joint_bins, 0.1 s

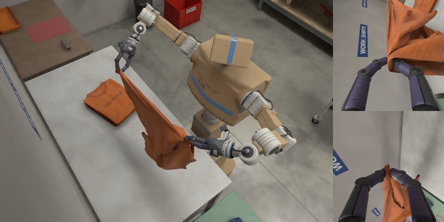R joints 138 63 -94 112 -70 6 -34, 484 -311 545, 76 29 -58, -63 13 -77, 0, tips 0 -7 147, 0 9 148. L joints 129 47 -85 57 -71 51 85, 502 267 659, 43 -84 -35, -38 18 -91, 0, tips 0 9 147, 0 -7 148. Torso joints 587. Base. Camera 888 606 1558, -36 -45 -82, -80 60 3

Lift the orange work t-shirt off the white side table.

128 126 129 127 129 129 131 0 128 128 128 128 128 128 128 128 128 128 128 128 128 0 128 128 128 128 128 128 128 128 128 128
